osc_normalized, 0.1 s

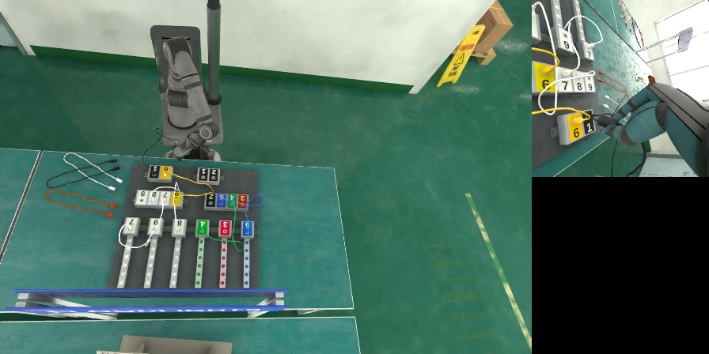R 335 -18 218, -27 -22 -94, 44 -89 9, 2, tips 13 29 104, 14 48 105, 6 38 52. Base. Camera 1035 86 1366, -44 20 -88, 14 98 15

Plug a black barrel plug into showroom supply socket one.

[0.005, 0.094, -0.059, -0.015, 0.100, 0.052, 1.00, 0.000, 0.000, 0.000, 0.000, 0.000, 0.000, 0.000, 0.000, 0.000, 0.000, 0.000, 0.000]
